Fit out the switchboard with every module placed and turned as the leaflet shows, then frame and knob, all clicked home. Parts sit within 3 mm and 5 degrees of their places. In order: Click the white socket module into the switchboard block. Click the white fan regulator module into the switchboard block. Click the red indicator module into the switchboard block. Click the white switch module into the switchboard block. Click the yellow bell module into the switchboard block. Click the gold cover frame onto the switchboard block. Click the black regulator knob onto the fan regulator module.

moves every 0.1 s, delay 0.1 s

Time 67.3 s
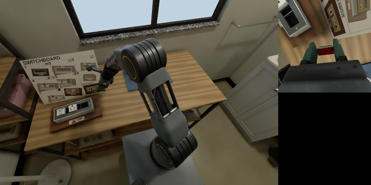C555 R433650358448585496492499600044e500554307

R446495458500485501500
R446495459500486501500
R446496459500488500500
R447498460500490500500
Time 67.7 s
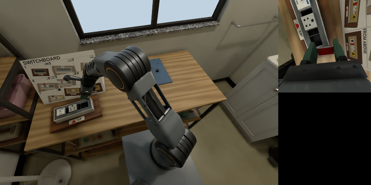C555 R413649342450585487474500597044e492557304

R451500464500493501500
R459501471499496501500
R472504481
R483506490
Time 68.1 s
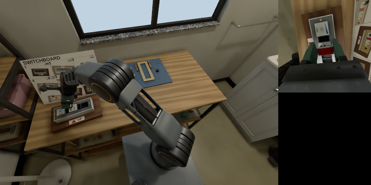C555 R391649325451585480463500593044e479565298

R493504497
hold
hold
hold
R500500500
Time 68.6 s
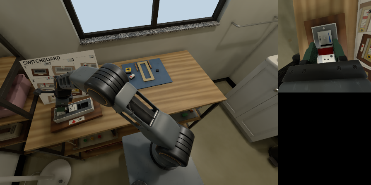C555 R388650324451585480463500593044e478566298

R499501500
R499503500501500500500
R499505499
R499505499
R499505500
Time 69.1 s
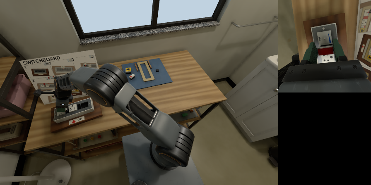C555 R387652324451585481463500593044e477567298

R500505501
R501506500
R501506500
R500506500
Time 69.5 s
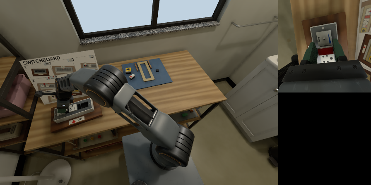C555 R387655324451585481463500593044e477568299

R500505500
R500505500
R500505500
R500506500
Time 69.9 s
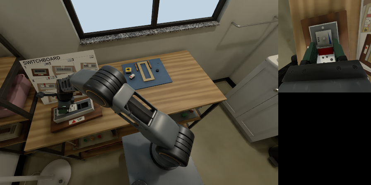C555 R387657324451585481463500593044e476569299

R499506500
R499507500
R499509500
R499510500
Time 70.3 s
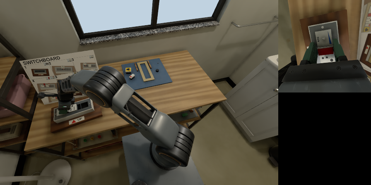C555 R387659324451585481463500593044e475570299

R499508500
R499510500
R499511500
R499513500
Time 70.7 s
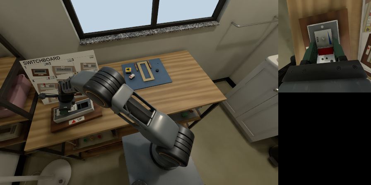C555 R387659324451585481464499593044e475571300

R499515500
R499517500
R499515500
R499517500
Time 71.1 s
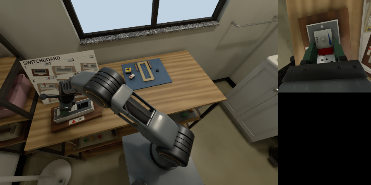C555 R387661324451585481464499593044e474572300

R499519500
R499521500
hold
R498502501500500500500
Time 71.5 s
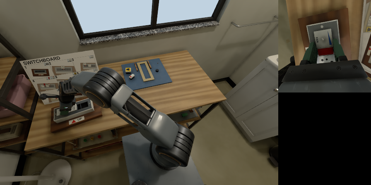C555 R386661324450585481464499593044e474572300

R499502501500500499500
hold
hold
hold
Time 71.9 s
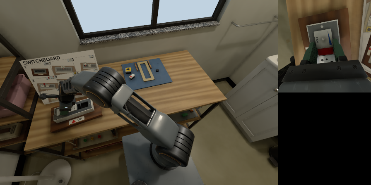C555 R387660324451585481464499593044e475571300

hold
R500501500
R500500500500500499512
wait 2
R500500501
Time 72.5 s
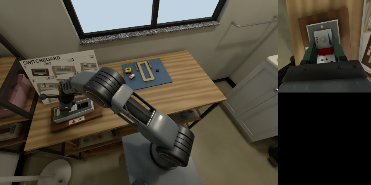C555 R387660324451585481464500593044e475571299

hold
hold
R500499499
R502495499
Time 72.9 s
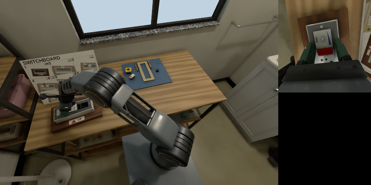C555 R387660324451585481464500593056e475571300

R504490500500500500505
R512487506
R521488513501501499500
R534491525502505496500
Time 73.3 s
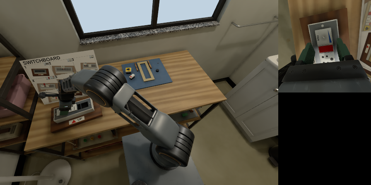C555 R390657324451585481464500593061e477568299

R544495535502510492500
R550499541503514487500
R552501542504518484500
R552502542503520482500
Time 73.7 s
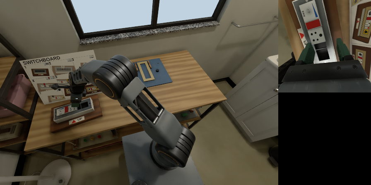C555 R406654338459590490475500597061e485561302

R553503543502520481500
R553503543501520481500
R553502543500520481500
R553502542498520482500
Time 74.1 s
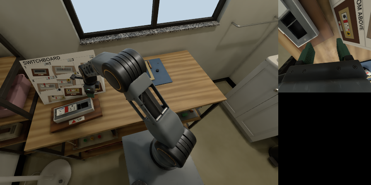C555 R431655357485599501507500600061e492560308

R553502542497520482500
R553502541496520482500
R552502540494520482500
R552502539493520483500
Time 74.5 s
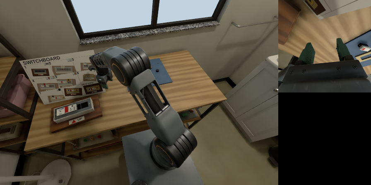C555 R453656374510599496535500594061e495567319

R552502539492520483500
R552502539491519484500
R549504538491517487500
R543506535494512491500
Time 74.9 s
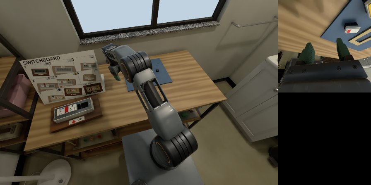C555 R474657391529593479559500581061e499584333

R535508529496508494500
R522510520
R512510513
R504505506
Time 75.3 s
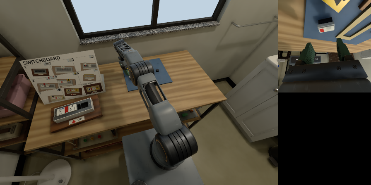C555 R487660401533590471567500574061e503599339

R501502502
hold
hold
R500506499
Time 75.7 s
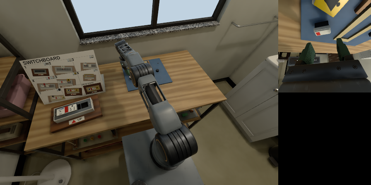C555 R487661402533590471567500574061e503600340

R501512499
R501515499
R500515499500499500500
R500514499
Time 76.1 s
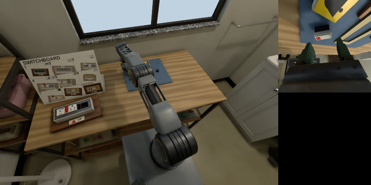C555 R488667402533590471566500575061e503602340

R500513499
R500511500
R500508501
hold
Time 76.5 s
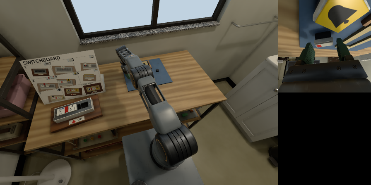C555 R488671402533590471566500575061e503604340

R501501500
hold
R500500500500500500475
hold
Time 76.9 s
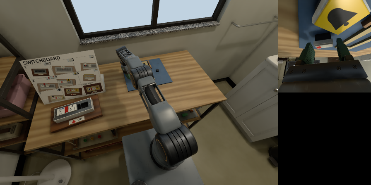C555 R488672402533590471566500575061e503604340

hold
hold
hold
hold
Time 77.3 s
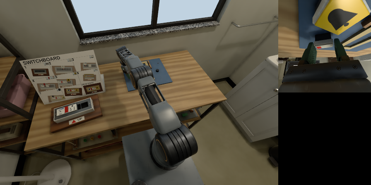C555 R488672402533590471566500575045e503605340

hold
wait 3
R500493500
R498485498500501500500
R491478492500503500500
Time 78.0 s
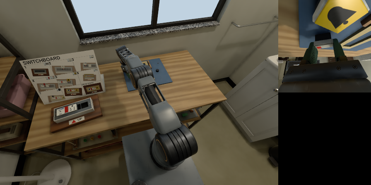C555 R488669402533590471566500575044e503602340

R483476484500507500500
R472477474500519500500
R465482468500532500500
R461487466500540500500
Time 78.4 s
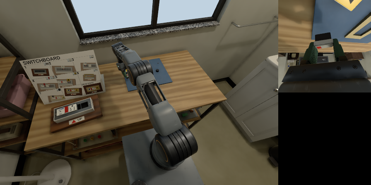C555 R477660392524590464584499555044e500591336

R461490465499542501500
R460491466500543501500
R460493466500544500500
R459494467500543500500
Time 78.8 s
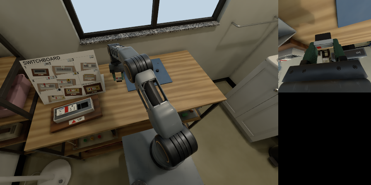C555 R460656378499590457600499496044e499579330

R460494468500543501500
R460493468500543501500
R460493468500544501500
R460494469500544500500
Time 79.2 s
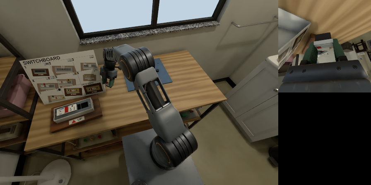C555 R443653364473590466579500438044e498566320

R460494469500541500500
R458493466500533501500
R455492461500524501500
R452492458500513500500
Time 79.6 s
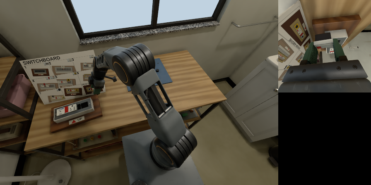C555 R426650350460590482540500408044e495557308

R452493457
R456496461
R464500467
R475503477
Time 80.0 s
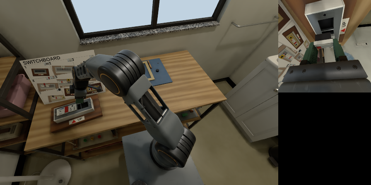C555 R408649333460590484536500407044e487558300

R485504487
R494503495
hold
hold
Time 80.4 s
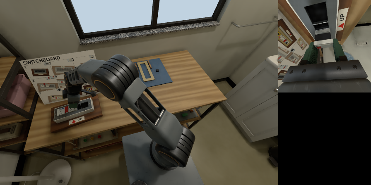C555 R404650329460590484537500407044e485560299

hold
hold
hold
R501500500
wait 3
R501501501
R502502502
R502504503
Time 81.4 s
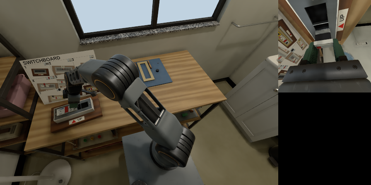C555 R404650330460590484537500407044e485560299

R501505503
R501505501
R501505500
R500506500
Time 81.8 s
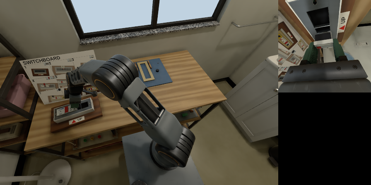C555 R405652330460590484537500407044e485560300

R500506500
R500506500
R500505500
R500505500
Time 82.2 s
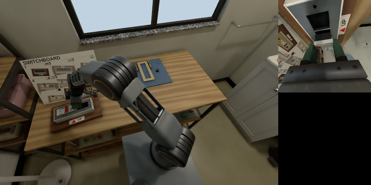C555 R405655331460590484537500407044e484562300

R500505500
R500506500
R500506500499500500500
R500505500
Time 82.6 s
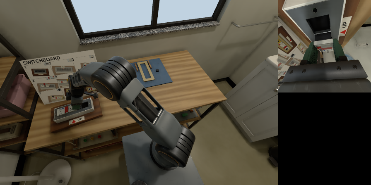C555 R404658330460590483537499407044e483563301

R500505500
R500506500
R500507500
R500509500
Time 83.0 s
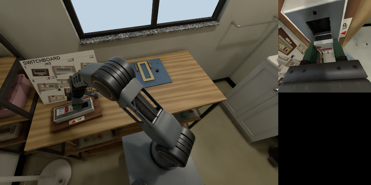C555 R404658331459590483537499407044e482563301

R500511500
R500509500
R500510500
R500512500
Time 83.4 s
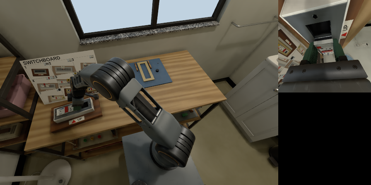C555 R404660331459590483537499407044e482564302

R500514500
R500515500
R500517500
R500519500
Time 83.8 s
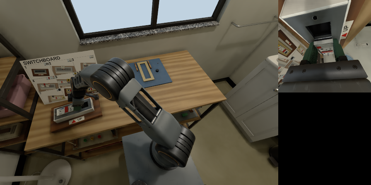C555 R404661331459590484536500407044e481565302

R500518500
R500520500
R499521500
R499502501500500500500
R499502501500500499500
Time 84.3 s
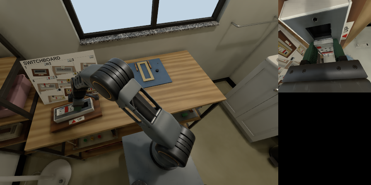C555 R404661331459590484537500407044e481565303

hold
hold
hold
hold
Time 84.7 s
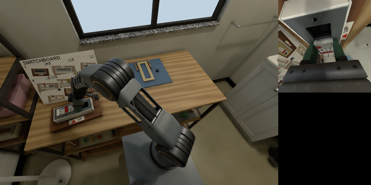C555 R404661331459590484537500407044e482564302

R500501500
R500500500500500499512
hold
hold
hold
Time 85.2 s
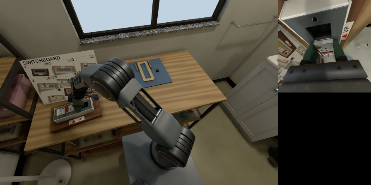C555 R405661331459590484536500407051e482564302

hold
hold
R500499500
R500494500
R503488502500500500505
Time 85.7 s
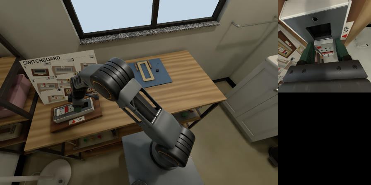C555 R405661330460590484537499407056e482564301

R511486508
R522488515500498499500
R537492525501493497500
R549496533503487495500
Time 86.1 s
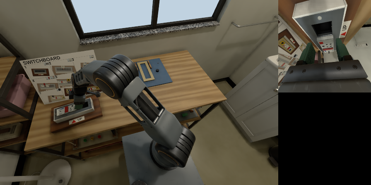C555 R411656335461590483539499408061e488560303

R556500537504481492500
R558502539506477491500
R556503541507476491500
R554503544508476491500
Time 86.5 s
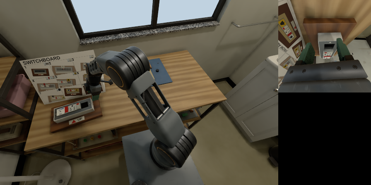C555 R434656351476595481563500422061e495559310

R551503549509475491500
R547503552510475492500
R542504556510475493500
R538503559511475494500
